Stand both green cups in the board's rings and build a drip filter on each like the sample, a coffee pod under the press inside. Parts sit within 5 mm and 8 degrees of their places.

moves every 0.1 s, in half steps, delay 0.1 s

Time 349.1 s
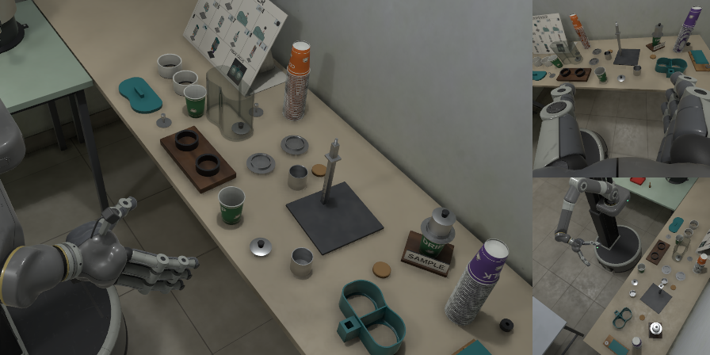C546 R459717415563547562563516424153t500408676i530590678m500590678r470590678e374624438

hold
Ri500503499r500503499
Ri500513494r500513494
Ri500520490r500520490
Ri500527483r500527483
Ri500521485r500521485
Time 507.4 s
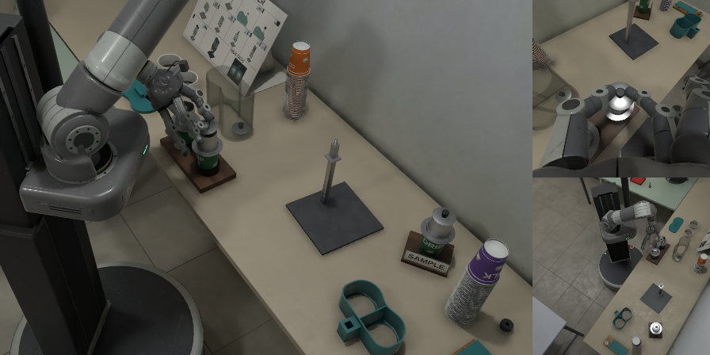C546 R474752540576563482479498402014t500479676i530607670m500516678r470607669e469630515

R498512501
R501516502
R501516502
R499512498
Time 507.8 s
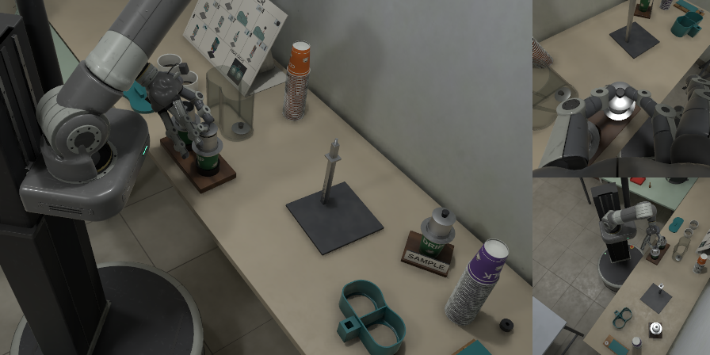C546 R474754540576563482479498402014t500479676i530609668m500516678r470610668e470632517

R499508498
R500506500
hold
hold
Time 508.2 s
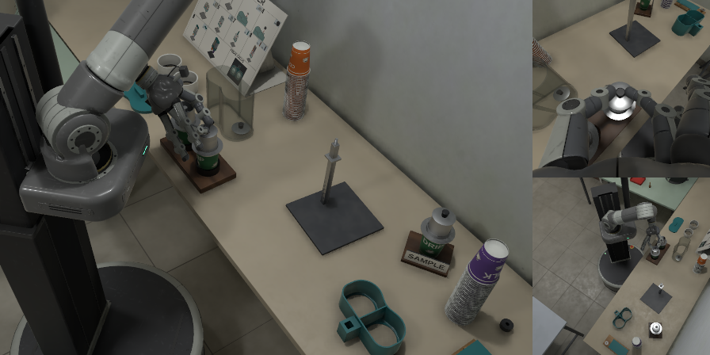C546 R474756540576563482479498402014t500479676i530610668m500516678r470610668e470634519

Rt500503499m500496499
Rt500501500m500498500
Rt500499500m500501500
Rt500498500m500502500
Rt500496500m500503500
Rt500495500m500504500
Rt500491500i500507495m500508500r500507495
Rt500491500i500511492r500510492
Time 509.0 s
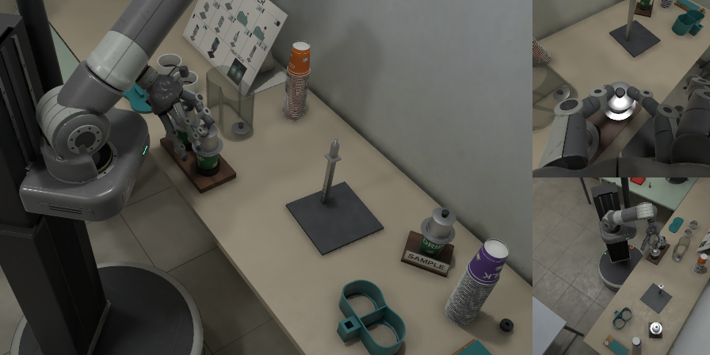C546 R474756540576563482479498402022t500475676i530610668m500520679r470610668e470634519

Rt500495500i500511492r500511491
Rt500501500i500508494r500508493
R500498500i500505496r500506496
R501484506501500502500e502490483
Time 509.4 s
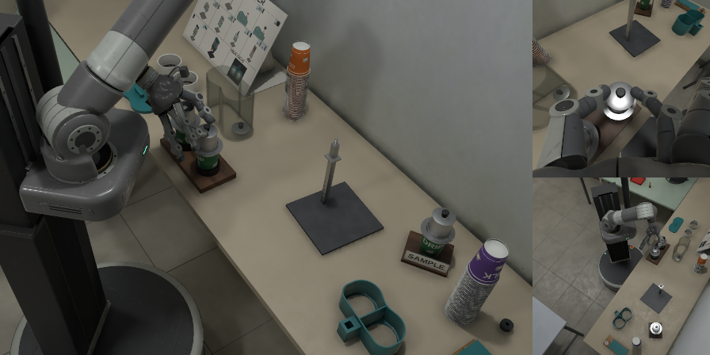C546 R474756540576563482479498402033t500470676i530623659m500526679r470622659e470634519

R505466516504502502500i500501499m500500499e497476467
R509452527507502505500i500501499e495466452
R513448539513502506500e496464442
R516456539514504508500e501472446
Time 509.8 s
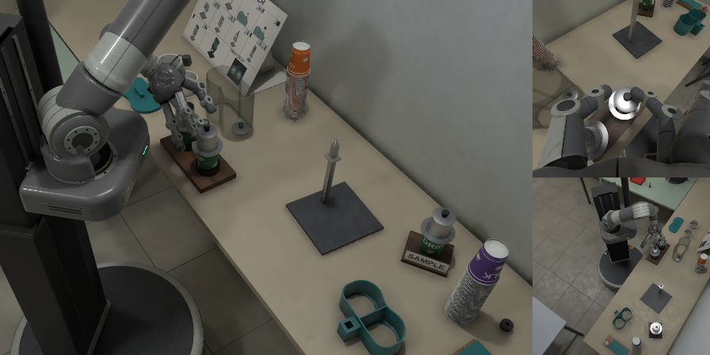C546 R475748545574566484478501402031t500472676i530624657m500526678r470624657e470629512

R516470535514504508500e505484458
R508484521e505494476
R502494508e500498493
hold
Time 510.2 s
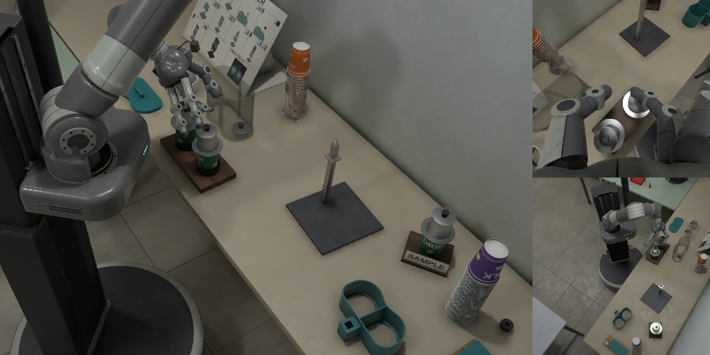C546 R477743551570570487475507403031t500472676i530624657m500526678r470624657e471625503

hold
Rt500489500i500495504m500510500r500496504
Rt500476502i500488510m500516503r500487511
Rt500476502i500488510m500516503
Rt500480501i500490507m500516501r500493506
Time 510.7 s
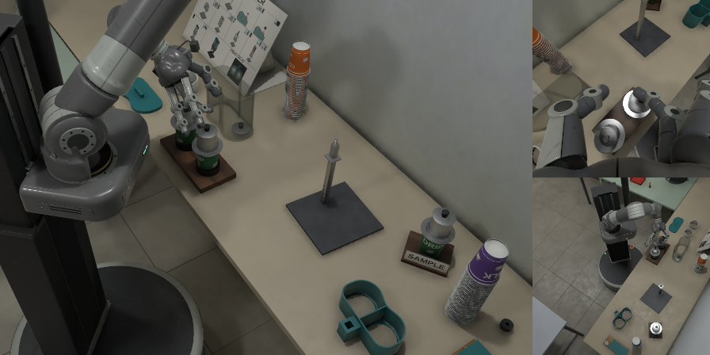C546 R477743551570570488476508403048t500463677i530620661m500534679r470620661e471625503

Rt500478499i500497502m500516501r500500499
Rt500482499m500516500r500502498
Rt500485499i500499500m500516499r500498501
Rt500489499m500516498r500493504
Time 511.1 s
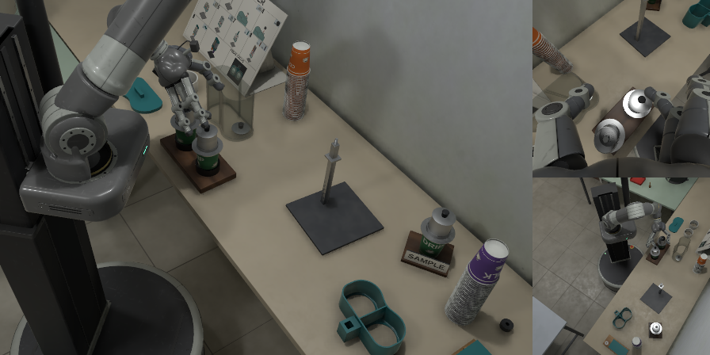C546 R477743551570570488476508403094t500437677i530612667m500554681r470613666e471625503

Rt500491500i500498501m500516498
Rt500492500m500512498
Rt500493500m500509499
Rt500493500m500507500
